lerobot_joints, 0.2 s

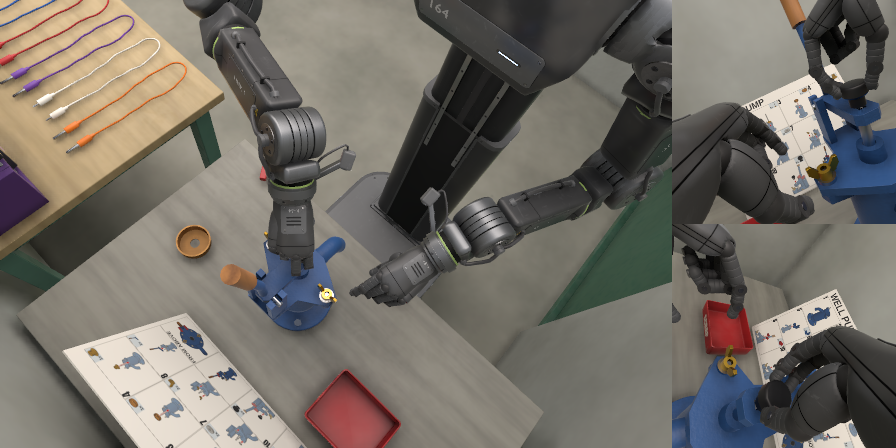R joints 44 31 -68 113 37 -66 27, 447 -3 303, 0 0 -100, 70 71 0, 21, tips 13 22 104, 21 55 105, 4 56 105, -8 33 50, -18 33 45. L joints -22 17 -17 128 4 -40 28, 403 99 273, 34 -37 -86, -93 1 -37, 29, tips 12 -11 104, 12 -68 105, 5 -37 62, -8 -34 56, -18 -33 50. Torso joints 898. Base. Camera 616 144 962, -34 -20 -92, -68 73 9
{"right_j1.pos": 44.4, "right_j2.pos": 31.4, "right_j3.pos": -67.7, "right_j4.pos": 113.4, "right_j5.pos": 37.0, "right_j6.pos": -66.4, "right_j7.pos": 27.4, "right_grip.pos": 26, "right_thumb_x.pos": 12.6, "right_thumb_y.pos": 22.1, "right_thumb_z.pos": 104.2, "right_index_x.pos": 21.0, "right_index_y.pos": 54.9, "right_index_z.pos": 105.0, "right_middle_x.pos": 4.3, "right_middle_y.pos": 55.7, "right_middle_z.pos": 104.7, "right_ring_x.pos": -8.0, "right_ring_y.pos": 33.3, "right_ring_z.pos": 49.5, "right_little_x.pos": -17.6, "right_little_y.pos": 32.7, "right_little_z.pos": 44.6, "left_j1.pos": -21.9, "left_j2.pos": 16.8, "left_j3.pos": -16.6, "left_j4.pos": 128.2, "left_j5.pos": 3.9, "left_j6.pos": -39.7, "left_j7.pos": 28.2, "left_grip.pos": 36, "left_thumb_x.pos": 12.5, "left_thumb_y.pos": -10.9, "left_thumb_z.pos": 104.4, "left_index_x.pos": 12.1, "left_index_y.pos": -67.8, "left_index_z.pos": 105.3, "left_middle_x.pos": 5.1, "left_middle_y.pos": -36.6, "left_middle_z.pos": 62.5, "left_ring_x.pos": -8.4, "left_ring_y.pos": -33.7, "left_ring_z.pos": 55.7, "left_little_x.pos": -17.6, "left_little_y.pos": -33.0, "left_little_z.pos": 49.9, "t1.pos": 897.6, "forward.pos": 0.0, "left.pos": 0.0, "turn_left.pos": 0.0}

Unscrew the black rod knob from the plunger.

{"right_j1.pos": 47.8, "right_j2.pos": 32.9, "right_j3.pos": -69.5, "right_j4.pos": 110.2, "right_j5.pos": 48.6, "right_j6.pos": -60.5, "right_j7.pos": 11.6, "right_grip.pos": 7, "right_thumb_x.pos": 15.9, "right_thumb_y.pos": 51.4, "right_thumb_z.pos": 92.2, "right_index_x.pos": 18.1, "right_index_y.pos": 39.7, "right_index_z.pos": 99.4, "right_middle_x.pos": 4.2, "right_middle_y.pos": 42.1, "right_middle_z.pos": 98.9, "right_ring_x.pos": -8.0, "right_ring_y.pos": 34.4, "right_ring_z.pos": 47.7, "right_little_x.pos": -17.6, "right_little_y.pos": 33.7, "right_little_z.pos": 43.7, "left_j1.pos": -21.9, "left_j2.pos": 16.8, "left_j3.pos": -16.6, "left_j4.pos": 128.1, "left_j5.pos": 4.0, "left_j6.pos": -39.7, "left_j7.pos": 28.2, "left_grip.pos": 36, "left_thumb_x.pos": 12.4, "left_thumb_y.pos": -11.1, "left_thumb_z.pos": 104.4, "left_index_x.pos": 12.1, "left_index_y.pos": -67.7, "left_index_z.pos": 105.3, "left_middle_x.pos": 5.2, "left_middle_y.pos": -36.6, "left_middle_z.pos": 62.6, "left_ring_x.pos": -8.5, "left_ring_y.pos": -33.8, "left_ring_z.pos": 55.2, "left_little_x.pos": -17.4, "left_little_y.pos": -33.1, "left_little_z.pos": 50.0, "t1.pos": 897.7, "forward.pos": 0.0, "left.pos": -0.1, "turn_left.pos": 0.0}
